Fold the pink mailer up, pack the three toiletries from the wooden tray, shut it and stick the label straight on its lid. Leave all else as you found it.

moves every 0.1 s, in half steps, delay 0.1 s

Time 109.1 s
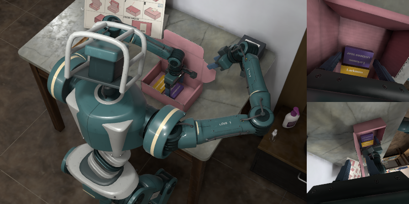C555 R552836534448577538441500419044e582802438 L515886538500600500441500420095e447807559

L474422510499500498500
L454446519
L430474530497502497500
L412494538496502495500
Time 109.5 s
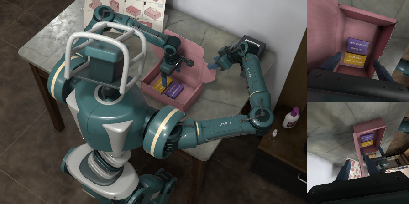C555 R552836534448577538441500419044e582802438 L510870540501600500441501420095e439797562

L403504542496502495500e391498526
L403506542497502497497e391498517
L402506540495502498500e385500508
L402506540494502496500
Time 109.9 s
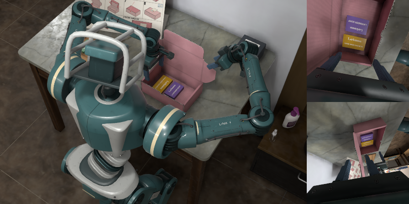C555 R552836534448577538441500419044e582802438 L489869548505600497439501421092e415796567

L403504542496502495500
L403504542497502497500
L404506544497502497500
L407506547497500497500e404506467
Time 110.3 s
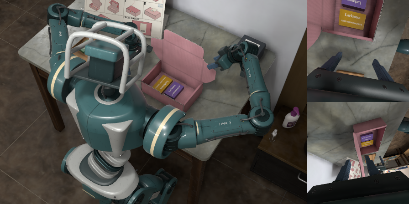C555 R552836534448577538441500419044e582802438 L468870558508599493438500422092e390798565

L410504552497500497500
L416504561496502495500
L418506566496502495500
L422504571496502495500
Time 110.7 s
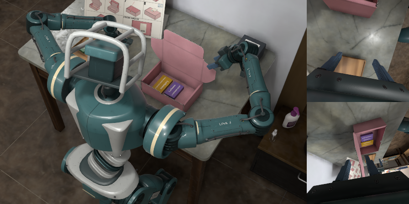C555 R552836534448577538441500419044e582802438 L449871569511599491437500422092e370800557

L423502572496502495500
L426504573497502497500
L424504574497502497500
L424504574498502495497
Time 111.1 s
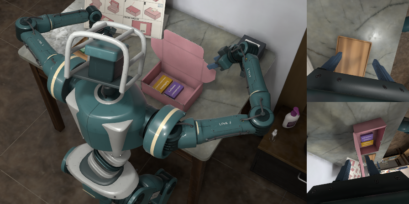C555 R552836534448577538441500419044e582802438 L432872585515598487436500423092e362802551

Re498500501 L426504573498502495500e497498497
L425504572496502495500e508496503
L432504568498502496500
L441504560498502496500
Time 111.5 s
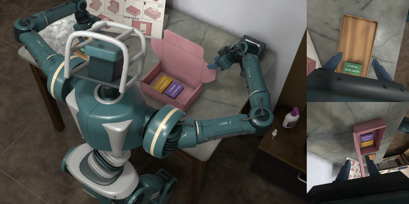C555 R552836534448577538441500419044e582802438 L415873601518597484435500424089e361803551

L459502541
L478500523
L491500509500500500500
hold
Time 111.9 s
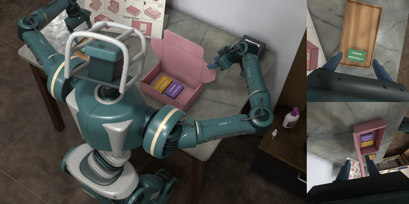C555 R552836534448577538441500419044e582802438 L405873611520597483434500424089e364803553

hold
hold
L500532500
L500562500
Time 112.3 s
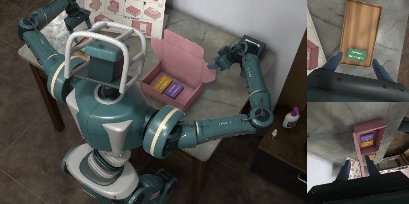C555 R552836534448577538441500419044e582802438 L405874611520597483434500424089e364803553

L500572500500502500500
L500562500
L501550497
L500540500
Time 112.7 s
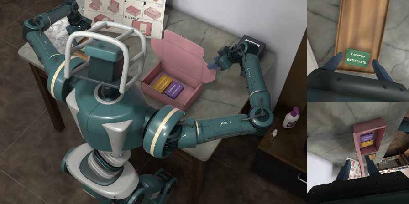C555 R552836534448577538441500419044e582802438 L405888611520596482434500425089e367808555

L500522500e510500508
Le503496503
L500498500
L500500500500500500486
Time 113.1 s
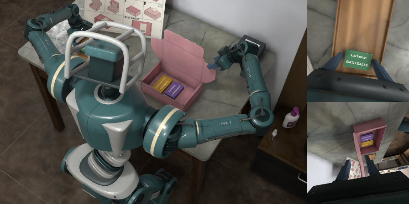C555 R552836534448577538441500419044e582802438 L405892611520597483434500425089e369809556

hold
L500500500
hold
L500500500500500500490
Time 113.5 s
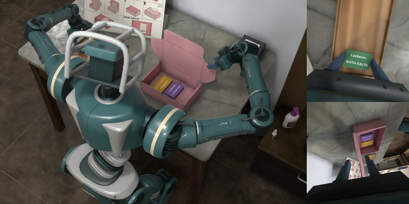C555 R552836534448577538441500419044e582802438 L405892611520597483434500425075e369809556

hold
hold
hold
L500456500
L501412497
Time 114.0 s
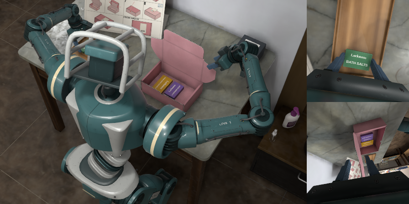C555 R552836534448577538441500419044e582802438 L405892611520597483434500425074e369809556

L511404491
L527424481
L549450469498500501500
L570472455
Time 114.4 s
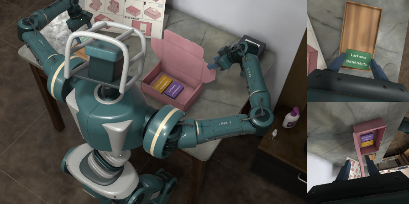C555 R552836534448577538441500419044e582802438 L409873608520597483434500425074e363804553

L581488446500498500500
L586494443
L589496440500498500500
L589496440
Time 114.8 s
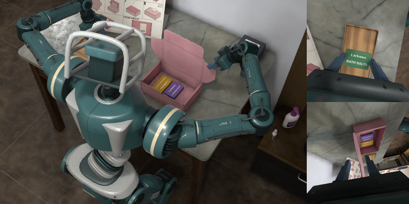C555 R552836534448577538441500419044e582802438 L425871598520597484435500424074e363803552

L590496441500498500500
L588498442
L589498440500498500500
L589496440
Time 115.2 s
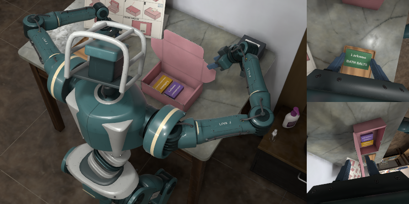C555 R552836534448577538441500419044e582802438 L446870583519597484436500423074e369803556

L590496441499498498500
L588496442
L588496442500498500500
L590496441500498500500
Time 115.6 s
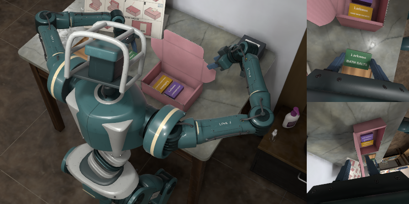C555 R552836534448577538441500419044e582802438 L466869570520597484437500422074e380804562

Re501500502 L589496440500498500500e589450521
L589496440500498500500e593444517
L589494444
L588498442500498500500
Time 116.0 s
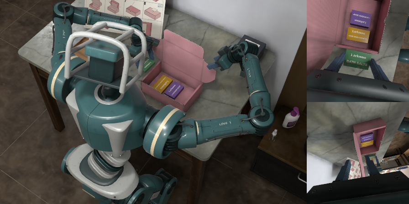C555 R552836534448577538441500419044e582802438 L485868556520597484438500422074e399797567

L588496442
L589496440499498498500e592492493
L590496441499498498500
L590496441502498499500
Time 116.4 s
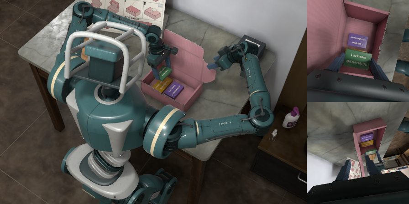C555 R552836534448577538441500419044e582802438 L505868544520597484439499421074e419797567

L589496440502498499500
L584498444
L564516458499498498500e569512473
L542532472e545512479
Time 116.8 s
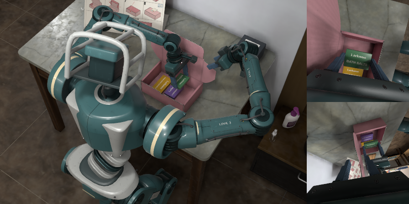C555 R552836534448577538441500419044e582802438 L523868531520597485440500420074e440797562

L524530485e529516487
L512518492
hold
L500502500
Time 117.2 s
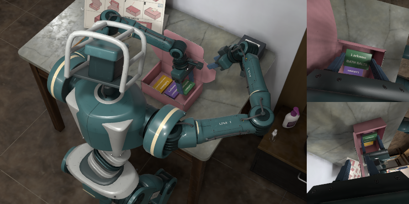C555 R552836534448577538441500419044e582801438 L528873528521597484441500420074e447800558

hold
hold
L498532501
L497566499
L499578498
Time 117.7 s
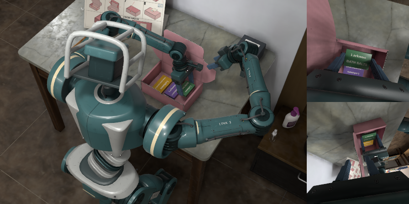C555 R552836534448577538441500419044e582801438 L528878528521597484440500420074e447802558

L500568500e512532492
L499554498
L500538500500500500511
L498520501
